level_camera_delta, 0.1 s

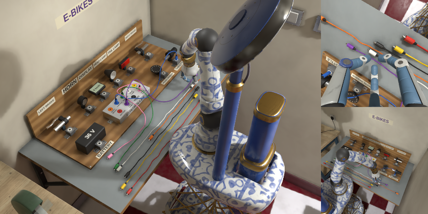R 154 1317 1469, 15 96 23, -54 28 -80, 21, tips 0 -18 147, 16 9 147, -16 9 147. Base. Camera 1387, -1 72 69, 100 1 0

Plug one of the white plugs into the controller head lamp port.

R500507504500500500501t500500500i501500500m499500500 B500500500
